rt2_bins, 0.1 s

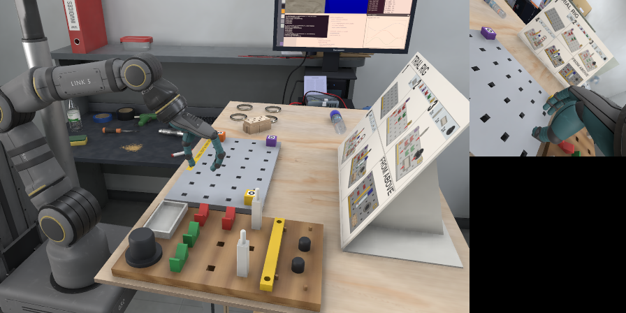R 352 71 80, 0 1 -100, 100 1 0, 35, tips 13 16 104, 17 63 105, 3 63 105. Base. Camera 576 -590 438, -21 87 -44, 97 23 -1

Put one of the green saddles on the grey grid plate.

0 131 108 128 128 128 128 142 128 128 128 128 128 128 128 128 128 128 128 128
